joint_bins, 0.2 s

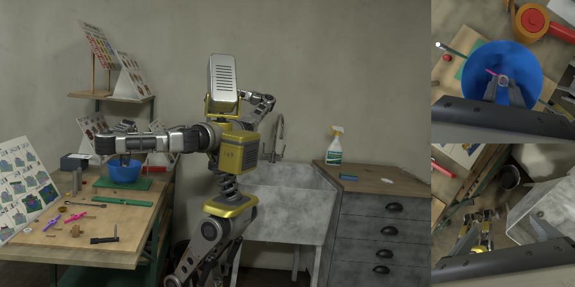R joints 3 115 22 116 -57 99 -147, 308 -349 298, 0 0 -100, 0 -100 0, 110. L joints 83 55 -82 115 -103 73 25, 465 167 123, 32 -23 -92, -58 -81 0, 22. Torso joints 414. Base. Camera -757 1244 580, 54 -82 -20, -82 -56 9

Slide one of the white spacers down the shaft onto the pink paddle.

128 128 128 128 128 128 128 255 124 128 126 128 123 124 128 0 128 128 128 128
